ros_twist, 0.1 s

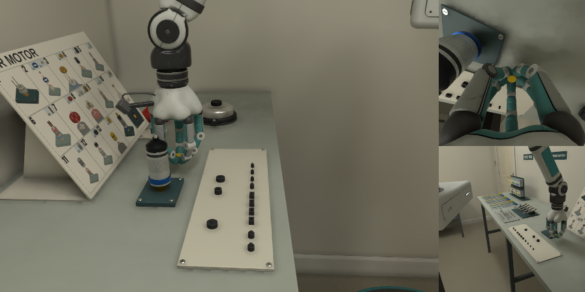R 558 294 893, 0 0 -100, -16 -99 0, 12, tips 0 -13 146, 13 -4 146, 8 11 146, -9 11 146, -13 -4 146. Camera 161 889 1212, 42 -82 -39, -90 -44 -3

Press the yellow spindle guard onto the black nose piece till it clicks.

twist: {linear: {x: -0.004, y: 0.018, z: 0.144}, angular: {x: 0.00, y: 0.00, z: 0.00}}
gripper: {position: 0.000}
thumb: {thumb_x: 0.000, thumb_y: 0.000, thumb_z: 0.000}
index: {index_x: 0.000, index_y: 0.000, index_z: 0.000}
middle: {middle_x: 0.000, middle_y: 0.000, middle_z: 0.000}
ring: {ring_x: 0.000, ring_y: 0.000, ring_z: 0.000}
little: {little_x: 0.000, little_y: 0.000, little_z: 0.000}
